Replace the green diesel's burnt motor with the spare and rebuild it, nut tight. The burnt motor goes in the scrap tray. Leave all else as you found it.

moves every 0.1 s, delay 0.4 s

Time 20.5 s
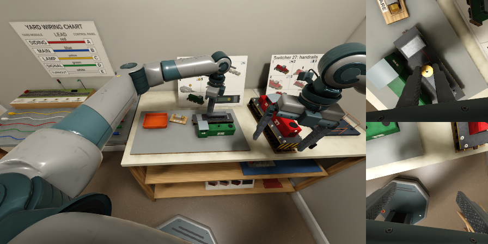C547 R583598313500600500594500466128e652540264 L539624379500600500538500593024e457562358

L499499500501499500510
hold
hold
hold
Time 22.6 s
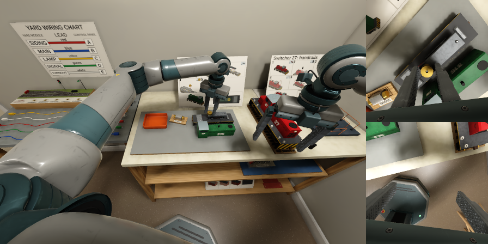C547 R583598313500600500594500466128e652541264 L539624379500600500576500435034e456560358

L499499499500576500500
L499499499501576500500
L499499499501576500500e501498500
L499499499500577500500
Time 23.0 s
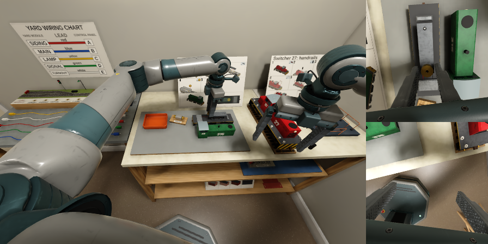C547 R583598313500600500594500466128e652541264 L539625379500600500503500400034e456560358

L499499499500577500500
L500499499500576500500e503497500
L500499499500576500500
L499499499500575500500
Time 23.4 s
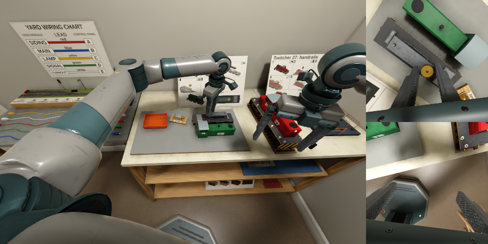C547 R583598313500600500594500466128e652540264 L539624379500600500428500431034e456558358

L499499500500560500500
L499499500500537500500
hold
hold
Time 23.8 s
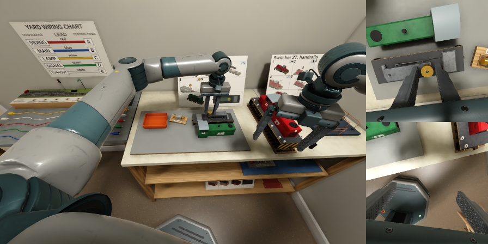C547 R583597313500600500594500466128e652540264 L539624379500600500400500507034e456557358

hold
hold
L499499499500500499466
hold
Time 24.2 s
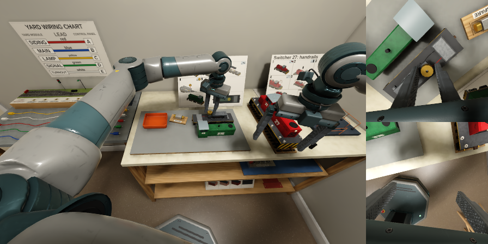C547 R583597313500600500594500466128e652540264 L539624379500600500417500556034e456557358

hold
hold
L499499499500499500500
L499499499500483500500
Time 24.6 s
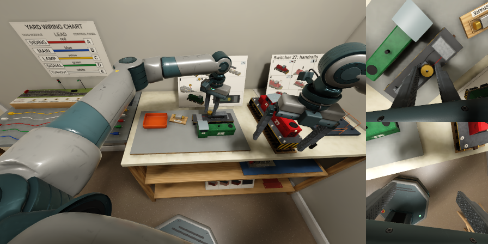C547 R583597313500600500594500466128e652540264 L539623379500600500418500557026e456557358

L499499499500461500500e503498500
L499499499500441500500
L499499499500431500500
L499499499500426500500
L499499499500425499500
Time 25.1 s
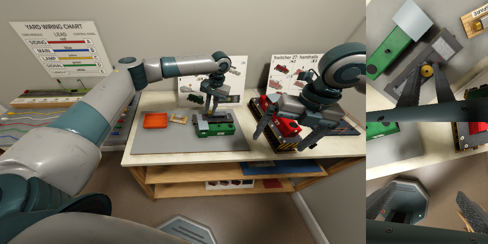C547 R583597313500600500594500466128e652540264 L539623380500600500416500554025e456557358

L500499499500424499500e503501500
L500499499500424499500
L500499499500424499500
L500499499500424499500
